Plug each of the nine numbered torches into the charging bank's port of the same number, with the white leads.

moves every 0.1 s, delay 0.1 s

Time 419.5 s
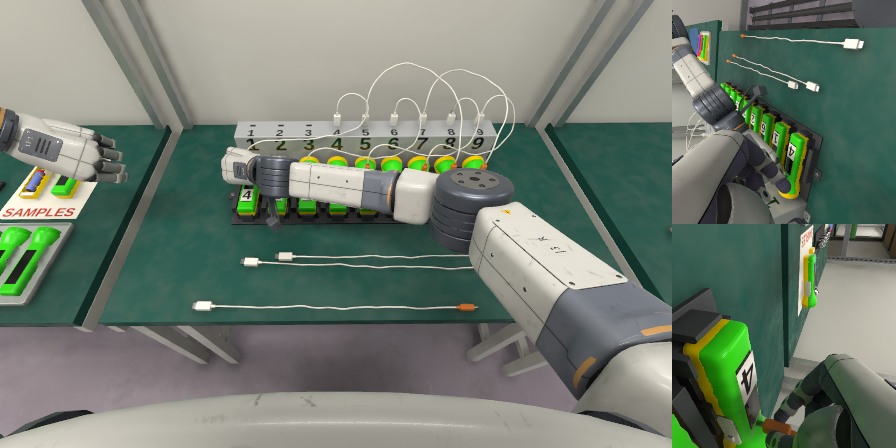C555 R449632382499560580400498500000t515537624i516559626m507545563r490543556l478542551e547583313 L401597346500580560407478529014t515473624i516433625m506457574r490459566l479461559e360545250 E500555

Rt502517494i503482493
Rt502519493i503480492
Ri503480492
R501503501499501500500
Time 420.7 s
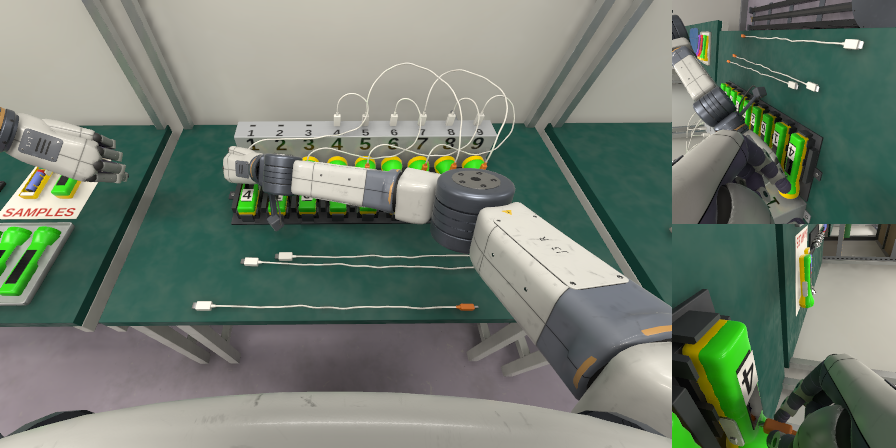C555 R450632383497561579400495500000t514538624i516559626m507545563r490543556l478542551e547583313 L401596346500580560407478529014t515473624i516433625m506457574r490459566l479461559e360545250 E500555

R502505501502501499500
R502504503498501499500
hold
hold
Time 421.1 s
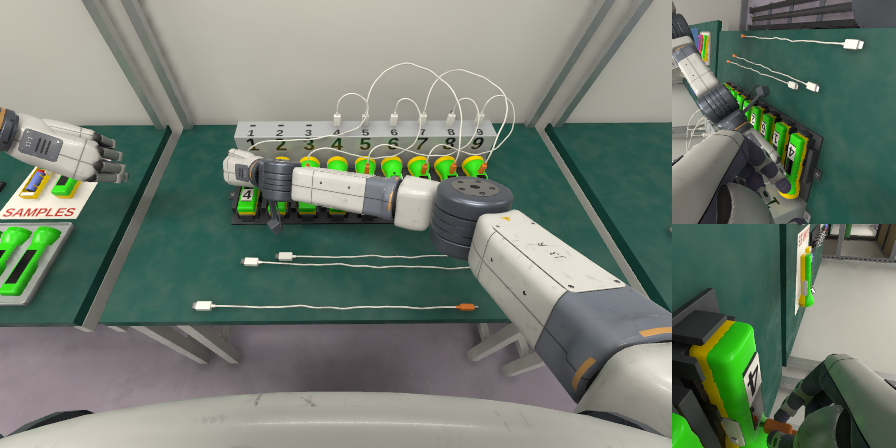C555 R450632383498559581400495500000t514538624i516559626m507545563r490543556l478542551e548586312 L401597346500580560407478529014t515473624i516433625m506457574r490459566l479461559e360545250 E500555

Rt504518493m500500499
hold
hold
hold
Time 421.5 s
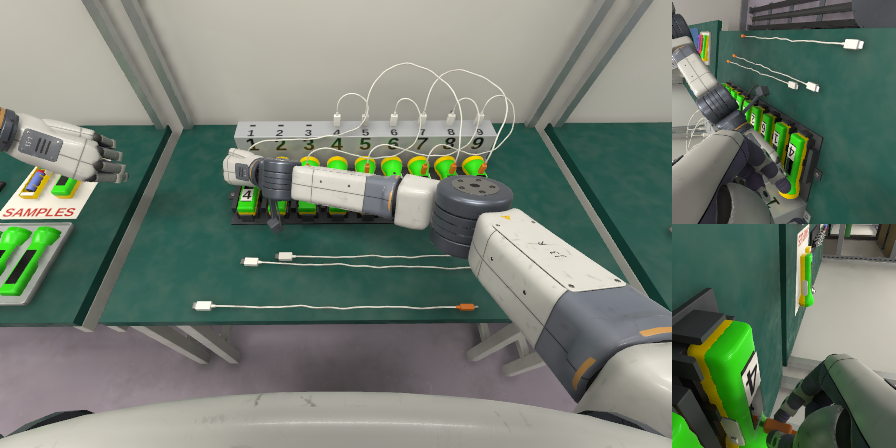C555 R450632383498559581400495500000t515538624i516559626m507545562r490543556l478542551e548585312 L401596346500580560407478529014t515473624i516433625m506457574r490459566l479461559e360545250 E500555

R502505501501500499500
R502506501502500499500
R503508502502500500500
R503509502
R504510503499501501500
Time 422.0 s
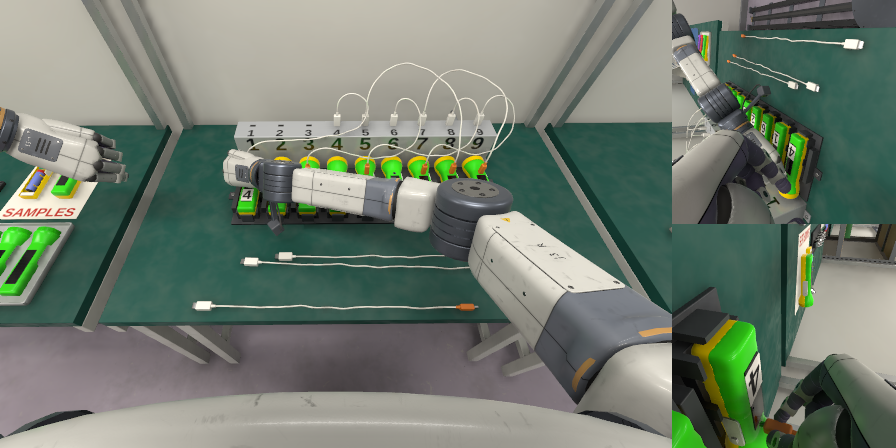C555 R450633382497557582400495500000t514538624i516559626m507545562r490543556l478542551e548587311 L401596346500580560407478529014t515473624i516433625m506457574r490459566l479461559e360545250 E500555

R504510504
hold
R504509504499500500500
hold
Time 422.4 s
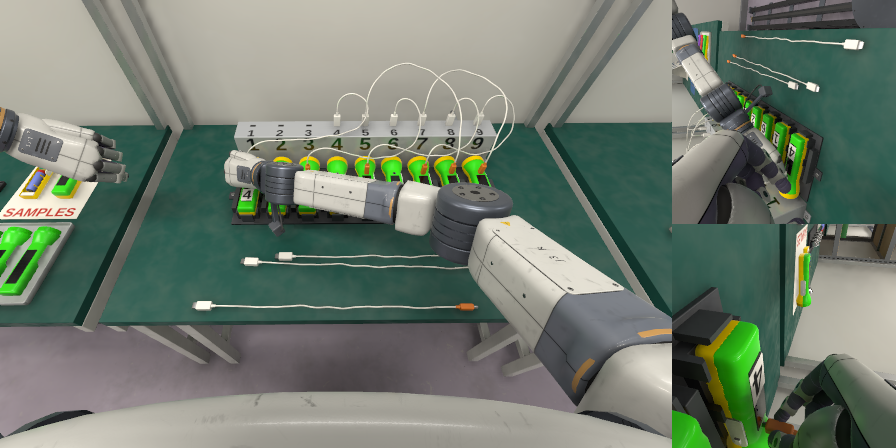C555 R450633383496557582400494500000t513538624i516559626m507545562r490543556l478542551e548588311 L401596346500580560407478529014t515473624i516433625m506457574r490459566l479461559e360545250 E500555

hold
Rt506517494
R502504502t503509498i502490497 L500501501500500501500
R501502501t499500500i500499500 L502501501499501501500
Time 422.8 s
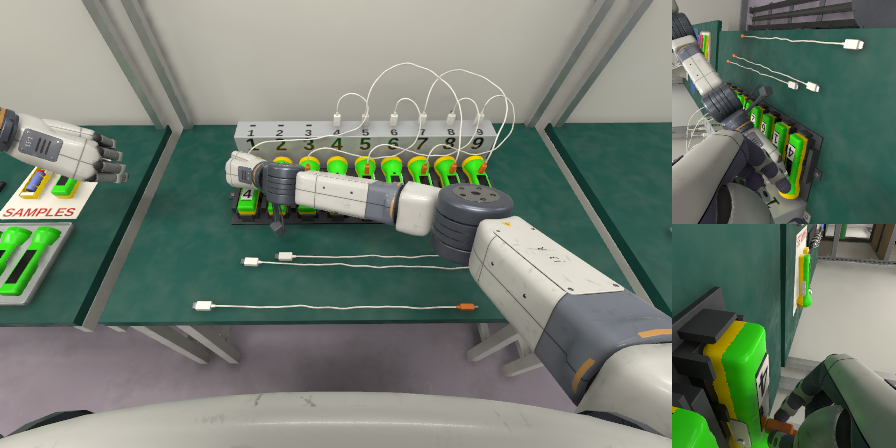C555 R450634383496558582400493499000t514538624i516559626m507545562r490543556l478542551e548588311 L401596346500580560407478529014t515473624i516433625m506457574r490459566l479461559e360545250 E500555

R500500501t500498500i500502500 L505502501498502502500
R500499501500500500500t500496500i499504500 L509503500497503503500
R500497498t501493499i500506499m500500502r500499502l500499501 L513504498496504504500
R500494493t501493500m500499507r501497504l501497503 L516505496495505505500
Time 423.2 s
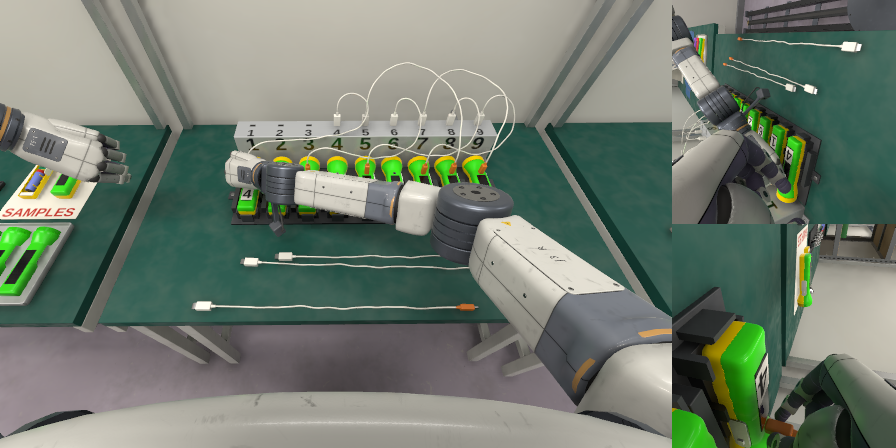C555 R450634382496558581400494500003t513536624i515562626m507545562r490543556l478542551e549588310 L403597346499581558408477532014t515473624i516433625m506457574r490459566l479461559e361543251 E500555

R503489484t501495500i500502499m500499505r500499505l500499504 L520506495494506506500e504495517
R507482474499499499500i500499500m499499507r500499503l500499503 L523507495493507508500e506494522
R519480470497497497500m499500505r500501504l500499506 L525508496492508508500e508495527
R535481471494494493500m499500505 L526507496492508508500e509491527
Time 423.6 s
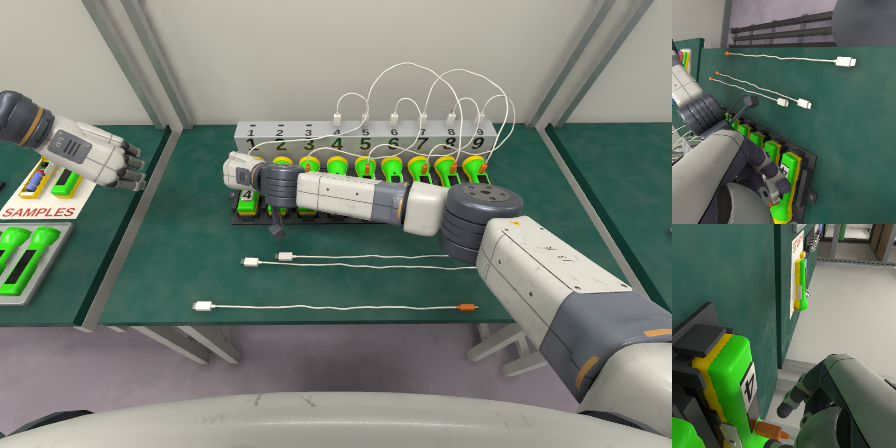C555 R451631378496558581400493500011t514529624i515566625m507544568r490541560l478540554e553588311 L409599344497585553412473539014t515473624i516433625m506457574r490459566l479461559e363541257 E500555

R550485476491492491500m500500502r500501503 L526507495492508508500e511489528
R557487480490490490500m500500502r500500502 L526507495492508508500
R559489482489490489500e553444506 L525508495492508508500
R559489483489490489500r500499501e546440502 L525508495492508508500
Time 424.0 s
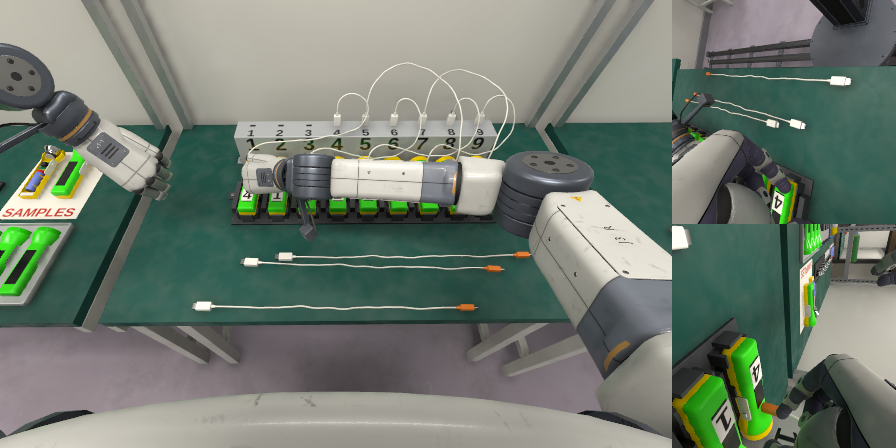C555 R467624366494566575401503490010t514529624i515565625m506543573r490542564l478539559e572575315 L420602342492590543421468553014t515473624i516433625m506457574r490459566l479461559e367537268 E500555

R558489483489490489500m500500501r500499501 L524508495492508508500
R558490482489490489500 L524508495492509508500
R558489483489490489500r500499501 L524508496492508507500
R558489483489491489500 L523508496492508507500
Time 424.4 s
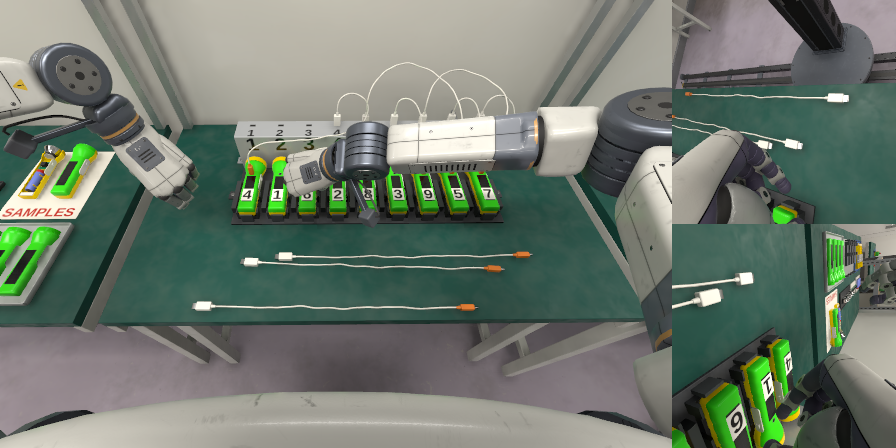C555 R489620359495576565404515475010t514529624i515565625m506543574r490541565l478539559e589554314 L429606339486593535432466565014t515473624i516433625m506457574r490459566l479461559e373533280 E500555

R558489484489491489500 L522508496492508508500
R558489483489490489500 L521508496492508508500
R558489482489489489500 L520509496492508508500
R557490482489490489500 L519510497492508508500
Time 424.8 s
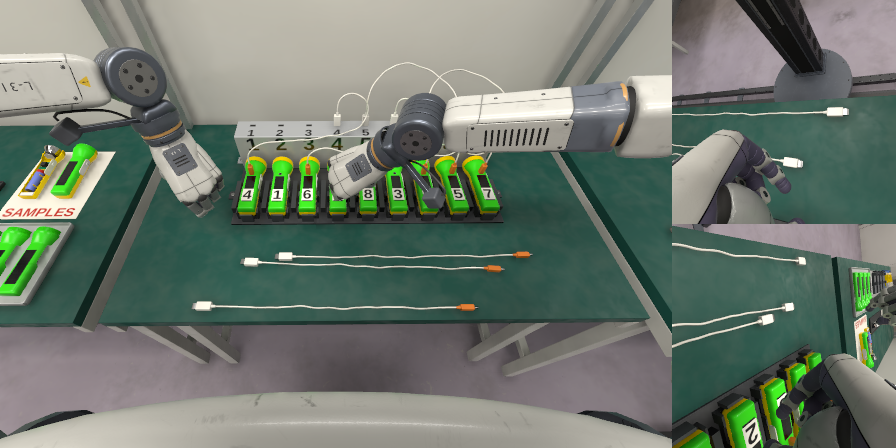C555 R512616351499585553411524461010t514529624i515565625m506543574r490540566l478539559e603543306 L438609337480594526443467575014t515473624i516433625m506457574r490459566l479461559e382531291 E500555

R557491483488490489500e527492478 L517510497492508508500
R557492484488489488500e521491481 L516510497492508508500
R555494485487488487500e517493484 L515510498493508508500
R551497485487488487500e511495489 L515510497492508508500
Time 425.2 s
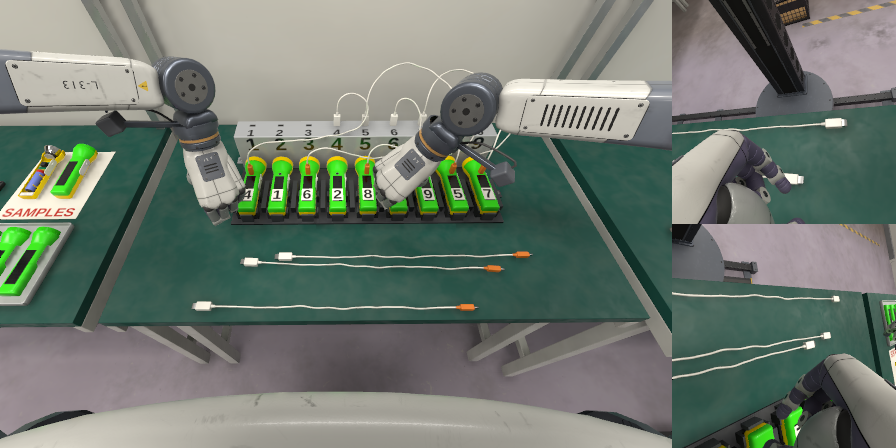C555 R534613343505591541422529445010t514529624i515565625m506543574r490540566l478539559e614541297 L444613336472594519455470584014t515473624i516433625m506457574r490459566l479461559e393531301 E500555

R547500487487488487500e506497494 L514510497492508508500
R542503489488488487500e501495498 L513510498492508508500
R538506490487488487500 L512511498493508508500
R534508491487488486500 L511511498492508508500
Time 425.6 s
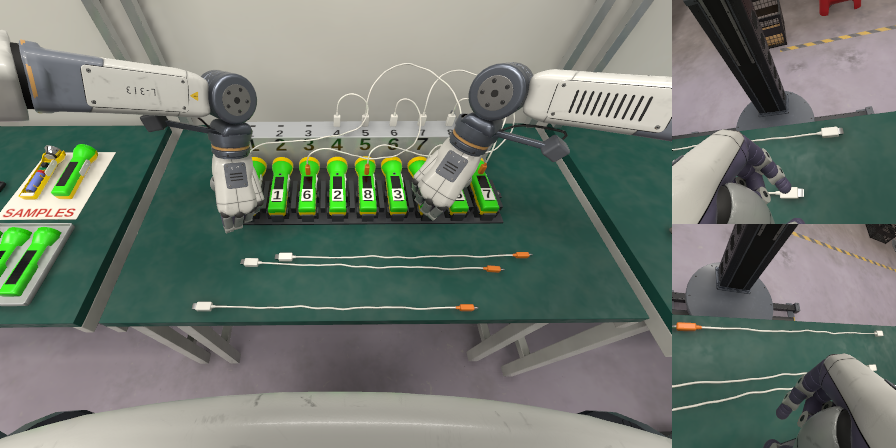C555 R553613337515595527437530428010t514529624i515565625m506543574r490540566l478539559e617540294 L449617334463592513468475591014t515473624i516433625m506457574r490459566l479461559e404533309 E500555

R530510492487488486500 L511511499492508508500
R527512493488488486500 L511511499492508508500
R526513492488488487500 L511512498492508508500
R525513492488489487500 L510511498493508507500
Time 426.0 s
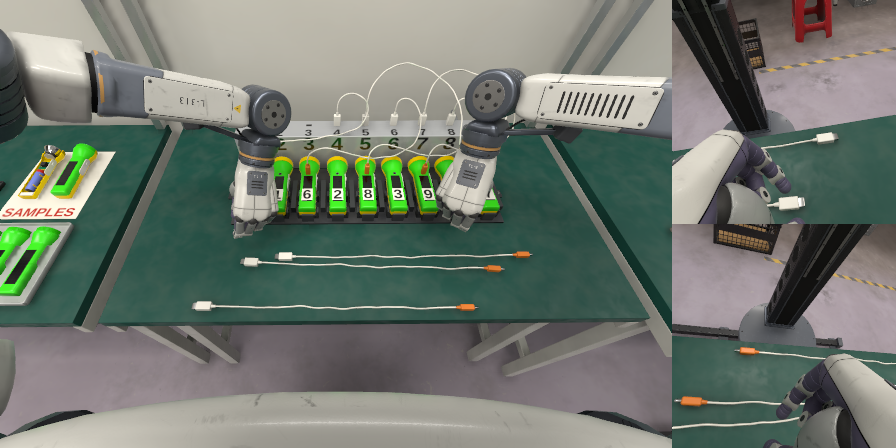C555 R566617333528595514455526414010t514529624i515565625m506543574r490540566l478539559e614540297 L453621333454589507480482596014t515473624i516433625m506457574r490459566l479461559e416536315 E500555

R525514492488489487500e486502512 L510513498493508507500
R525514492488488487500 L510515499493508508500
R524515493488488487500 L508519499492508508500e528526508
R522518493488488487500 L506523499493508507500e523530506
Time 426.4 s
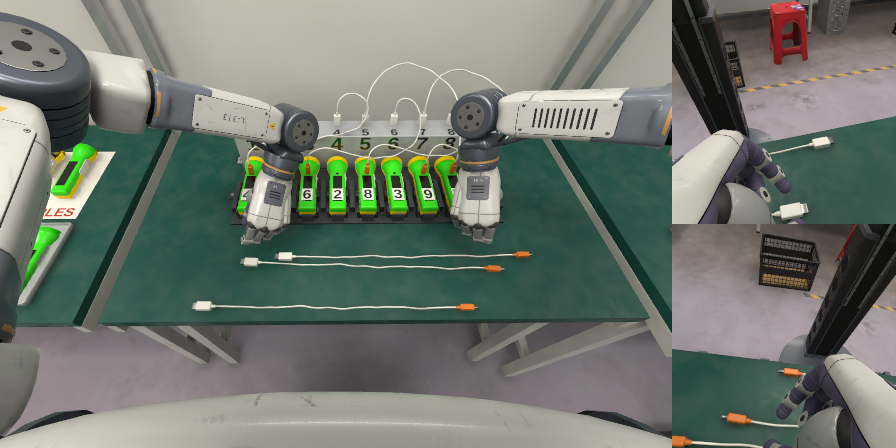C555 R576622329543590504473517405010t514529624i515565625m506543574r490540566l478539559e610541301 L457625333446584504492490599014t515473624i516433625m506457574r490459566l479461559e428542319 E500555

R517523495488489488500 L503525499494506506500
R510530497490490489500 L501523499496505505500
R504529499492492491500 L500517500497503503500
R500524499495494494500 L500512500498502502500
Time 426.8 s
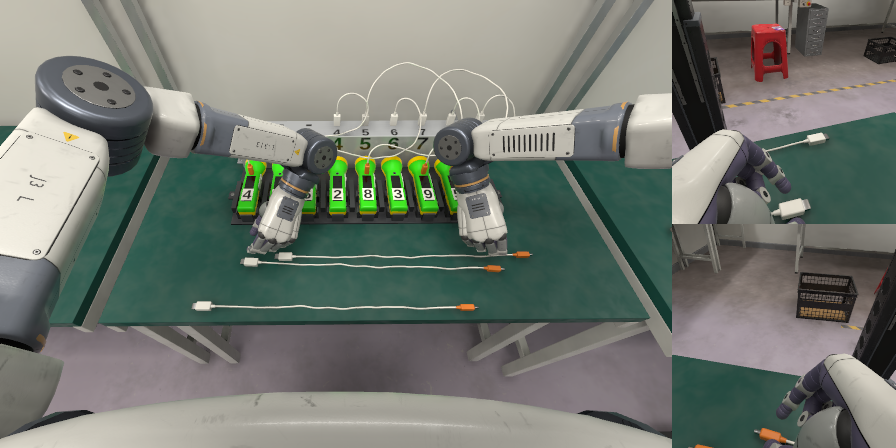C555 R583630327556583498490505401010t514529624i515565625m506543574r490540566l478539559e603547306 L458634332439579502501498600014t515473624i516433625m506457574r490459566l479461559e436553320 E500555

R499514499497496497500 L500507501
R499506499
hold
hold
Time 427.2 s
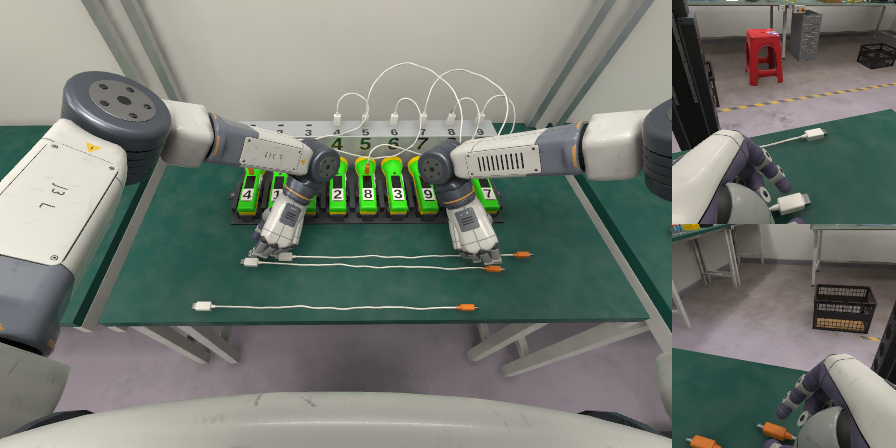C555 R584637326561579497496500400010t514529624i515565625m506543574r490540566l478539559e598553309 L458638332438578502503500600014t515473624i516433625m506457574r490459566l479461559e438556320 E500555

R502504498500501500500 L498504497500501500500
R503510495500502500500 L496508493
R506519491500504500500 L493516489500502500500
R507523489501504500500t500505500i500495500e503511498 L492521487t500495500i499503500e490513497
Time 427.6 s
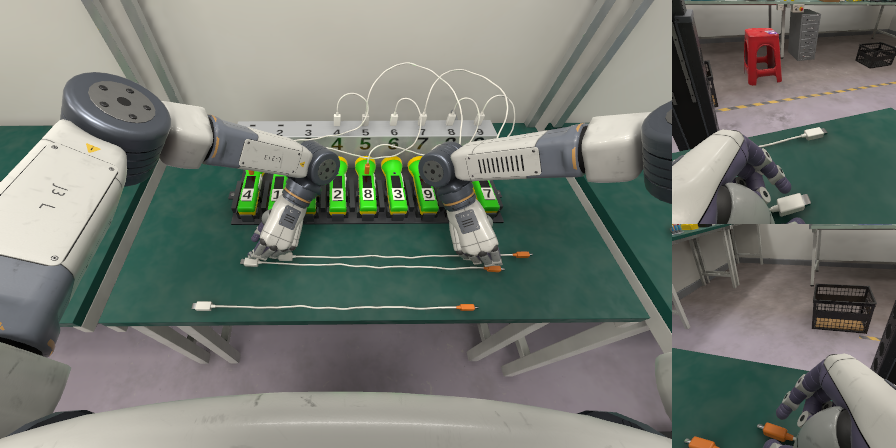C555 R584638326561579496495500400010t514529624i515565625m506543574r490540566l478539559e598554309 L458639331438578502504500600014t515473624i516433625m506457574r490459566l479461559e438556320 E500555

R505522492500503500500e501510498 L494521490
R502517497i500495500e498509500 L497516495i500504500
Rt501504500i501494500e497505501 L499509500t500496500i500504500
R500504500t501504500i501495500 Lt500496500i500504500
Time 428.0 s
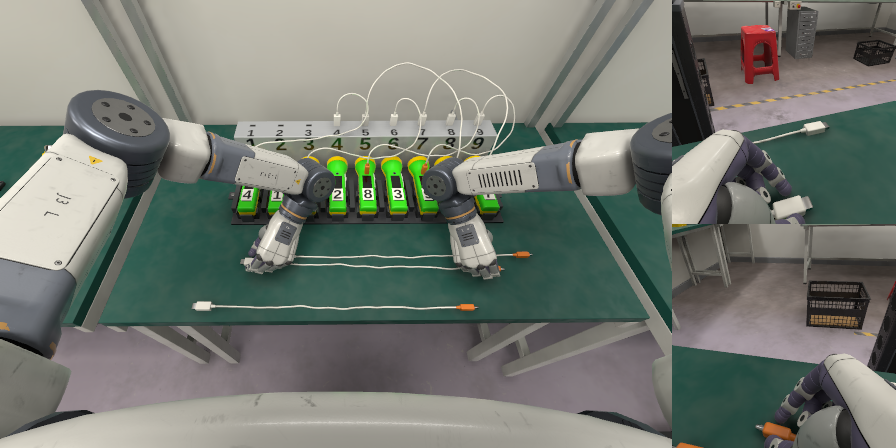C555 R586646323561579494491500400004t515533624i515561626m506543574r490540566l478539559e599558309 L455646328438578503505500600009t515470624i515435625m506457574r490459566l479461559e436561320 E500555

Ri500499500 Li500504500
Rt500504499i501495498 Lt499499500i500502500
Rt500509497i501490496m500500497r500500498l501501498 Lt500494498i501506498m500500499r500500499l500499499
Rt500513495i502486495r500500497 L500501500t500489496i502510496m500500497r500500497l500500497
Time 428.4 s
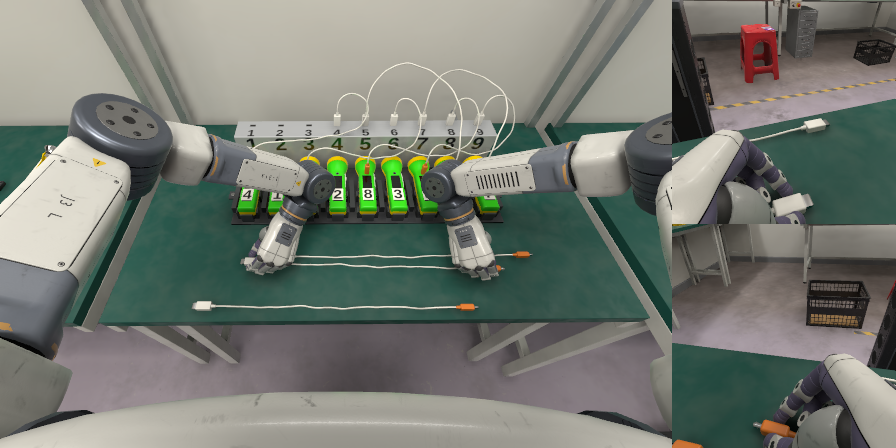C555 R586647323561579494491500400002t516534625i516559626m506543574r490540566l478539559e598558309 L455647328438578503505500600006t516468625i515438626m506457574r490459566l479461559e436562320 E500555

Rm500500497l501501497 Lt500487496i502512496l501500497
Rm500500497r500500497 Lt500486496m500500497r500500497l501499497
R501498499500500501500t501517494i503484494m500500497r500500497l500500498 L500497499501500499500t500483494i502514495m500500497r500500497l501499498
R501495499501501501500t501518493i503483493m500500497l500500498 L500492499501499498500t501482494i503515495m500500497l500500498
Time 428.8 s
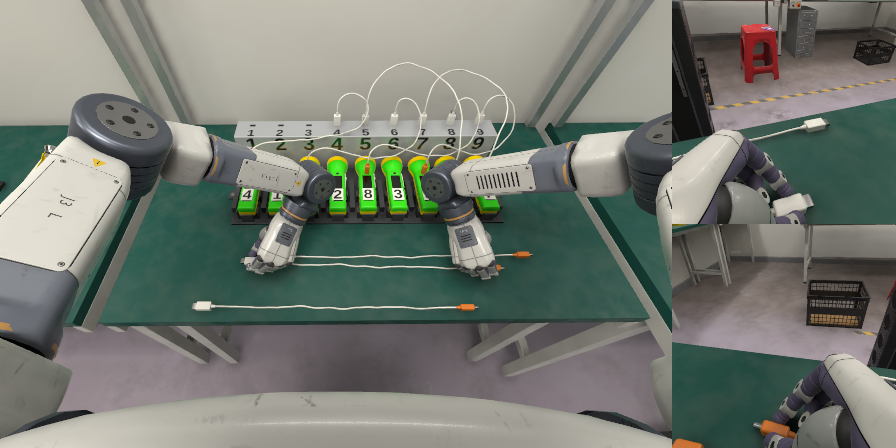C555 R586647323561579494491500400000t516535624i516557625m506544571r490540563l479540556e598558309 L455647328438578503505500600004t516467624i516440625m506456571r490460563l479461556e436562320 E500555

R501487500502502502500t501516495i503486495m500500497r500500497l500500498 L500481501503497497500t501485495i502514495m500500497r500500497l500500498
R500478500504504503500t501510497i501491497m500500497l500501498 L500469502505495495500t501491497i501508497m500500497l500500498
R499469501505505505500t501508498i501493498m500500497r500501497l500501498 L501459505507492492500t501493498i500507498m500500497r500499497l500499498
R499461503507507507500i500492497m500500497l500501498 L503454509509490490500m500500497l500499498
